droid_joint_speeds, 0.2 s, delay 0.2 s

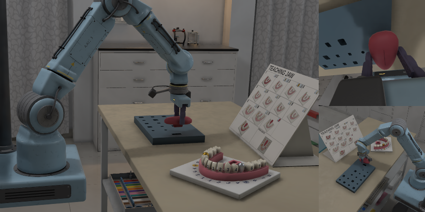R joints -20 31 -4 105 -8 51 -2, 535 145 86, 0 2 -100, 2 -100 -2, 51. Torso joints 522. Base. Camera 41 -1372 494, 26 94 -23, 96 -26 3

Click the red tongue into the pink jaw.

[0.48, -0.05, 0.07, 0.01, -0.09, 0.06, -0.75, 0.37, 0.000, 0.000, 0.000, 0.00]
